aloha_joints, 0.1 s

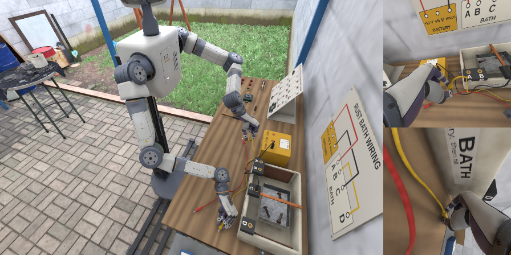R joints 20 28 -36 66 -24 -70 40, 542 -447 13, -20 -69 -69, 96 -29 0, 2, tips 15 35 124, 16 60 125, 6 44 70, -10 40 62, -21 40 55. L joints 65 16 -91 94 27 -73 115, 565 -61 200, 8 -38 -92, -94 -33 6, 2, tips 15 -34 124, 16 -58 126, 7 -45 64, -10 -43 57, -22 -42 51. Torso joints 908. Base. Camera 565 -732 891, -31 65 -69, 92 38 -5
[1.137, 0.284, -1.581, 1.649, 0.465, -1.275, 2.008, 0.02, 0.015, -0.034, 0.124, 0.016, -0.058, 0.126, 0.007, -0.045, 0.064, -0.010, -0.043, 0.057, -0.022, -0.042, 0.051, 0.355, 0.483, -0.634, 1.150, -0.421, -1.223, 0.694, 0.02, 0.015, 0.035, 0.124, 0.016, 0.060, 0.125, 0.006, 0.044, 0.070, -0.010, 0.040, 0.062, -0.021, 0.040, 0.055, 0.908, 0.000, 0.000, 0.000]

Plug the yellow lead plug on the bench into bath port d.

[1.137, 0.283, -1.581, 1.649, 0.465, -1.276, 2.009, 0.01, 0.016, -0.044, 0.122, 0.017, -0.048, 0.123, 0.007, -0.045, 0.064, -0.010, -0.043, 0.057, -0.022, -0.042, 0.051, 0.350, 0.488, -0.629, 1.163, -0.412, -1.223, 0.692, 0.00, 0.016, 0.041, 0.122, 0.017, 0.054, 0.124, 0.006, 0.044, 0.067, -0.010, 0.040, 0.060, -0.021, 0.039, 0.054, 0.908, 0.000, 0.000, 0.000]
